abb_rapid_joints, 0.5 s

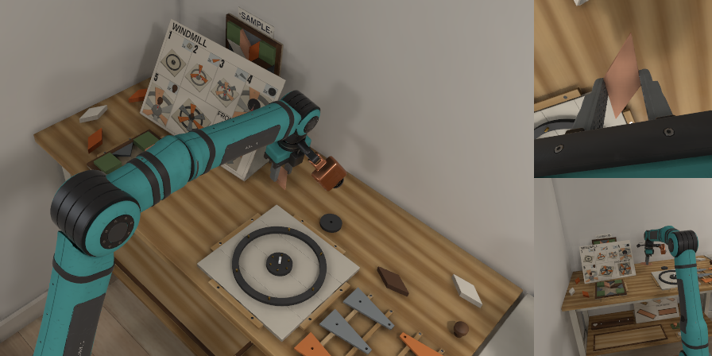R joints -11 16 87 8 75 96, 801 179 91, 0 14 -99, 100 5 0, 37. Camera 74 -638 1176, 45 54 -71, 81 -59 7
MoveAbsJ [-11.2,16.0,87.3,8.5,75.1,96.4], vmax, fine, tool0;
g_MoveTo 37.1;

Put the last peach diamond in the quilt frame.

MoveAbsJ [-18.6,6.8,98.7,6.5,79.2,52.2], vmax, fine, tool0;
g_MoveTo 31.1;
